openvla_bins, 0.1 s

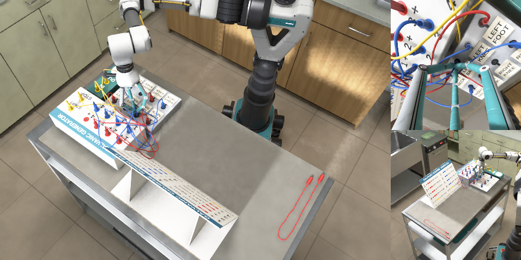R -233 -81 1326, 4 66 75, 58 -63 52, 2, tips 0 -9 199, 3 1 197, -9 3 199. Base. Camera 1157, 1 -55 -84

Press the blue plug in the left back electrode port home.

127 125 125 128 128 128 1 128 128 128 128 128 128 128 128 128 128 128 128
